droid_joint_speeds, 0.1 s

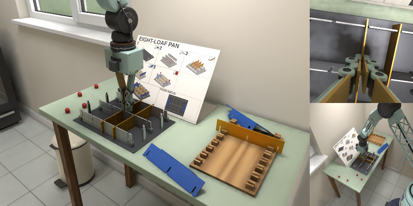R joints 13 41 113 0 26 -13, 718 -160 56, 0 0 -100, 0 -100 0, 2. Torso joints 150. Base. Camera 106 -791 542, 69 55 -47, 62 -78 -1

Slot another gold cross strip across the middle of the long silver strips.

[0.00, 0.00, 0.01, 0.00, -0.01, 0.00, 0.89, 0.000, 0.000, 0.000, 0.00]
